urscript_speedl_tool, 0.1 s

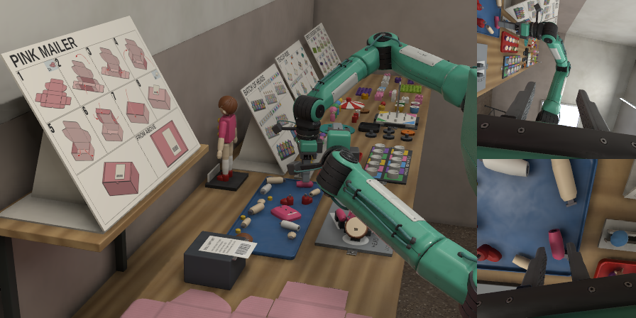R 210 731 1860, 0 100 0, 0 0 100, 30. L 227 478 1429, 11 0 99, 0 -100 0, 60. Base. Camera 773, 0 34 94, 100 -1 0

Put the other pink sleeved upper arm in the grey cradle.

speedl(in_tool([0.001, 0.002, 0.066, 0.00, 0.00, 0.00]), a=5) # right
rq_move(186) # right
speedl(in_tool([0.000, 0.000, 0.000, 0.00, 0.00, 0.00]), a=5) # left
rq_move(115) # left
set_base([0.000, 0.000, 0.00])
